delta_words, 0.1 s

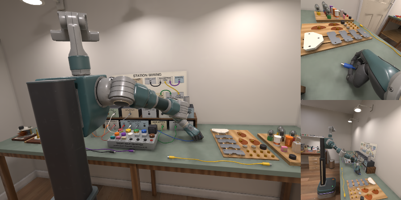R 328 533 985, 39 89 24, 54 -1 -84, 1, tips 17 35 105, 20 58 108, 6 43 66, -9 40 60, -21 40 54. Base. Camera 529, -1 21 98, 100 6 0

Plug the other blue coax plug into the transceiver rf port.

R left 2 up 6 close 1t503515492i503484490m500500497r500501497l500501499 B500500500
